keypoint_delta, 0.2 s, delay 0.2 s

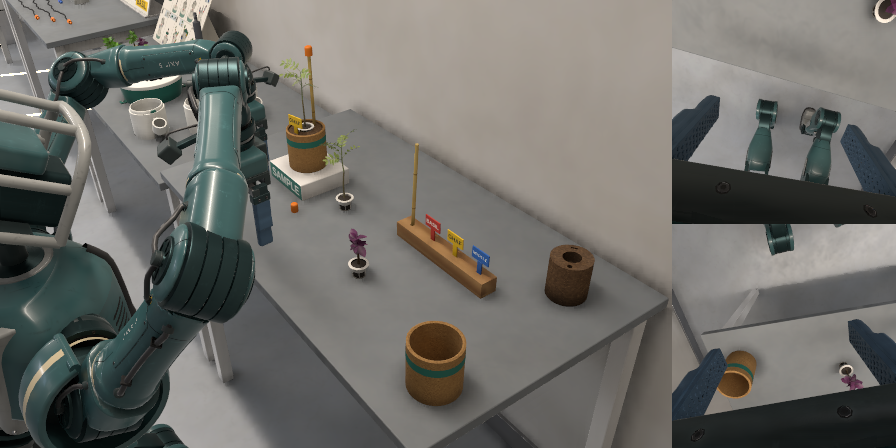R -164 535 805, 0 100 0, -59 0 81, 110. L -204 610 1126, 0 100 0, 59 0 -81, 110. Base. Camera 1675, -3 57 82, 100 5 0

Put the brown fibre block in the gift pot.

R500500500 L500500500500501501500500501 B574444615
